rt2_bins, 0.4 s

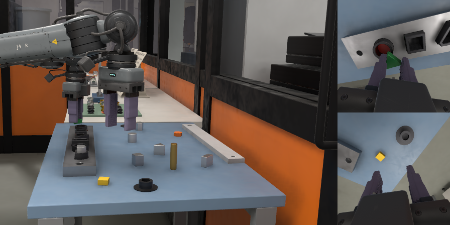R 330 -377 152, 0 0 -100, 52 -86 0, 48. L 306 117 72, 0 1 -100, -56 -83 -1, 28. Base. Camera 100 -1255 333, 36 92 -17, 93 -36 3

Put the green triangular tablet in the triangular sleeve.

0 128 128 128 128 128 128 125 124 57 128 129 128 111 209 128 128 128
